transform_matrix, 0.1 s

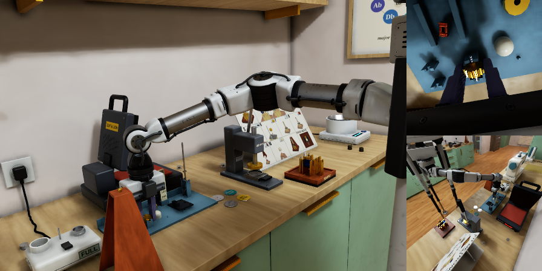R 552 552 30, 0 0 -100, 46 -89 0, 27. Camera -248 562 446, 95 -22 -24, -24 -97 -7
matrix: 0.889 0.457 -0.001 0.552 0.457 -0.889 0.004 0.552 0.000 -0.004 -1.000 0.030; gripper: 0.027

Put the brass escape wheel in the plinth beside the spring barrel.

matrix: 0.890 0.457 -0.001 0.551 0.457 -0.890 0.004 0.553 0.001 -0.004 -1.000 0.033; gripper: 0.000
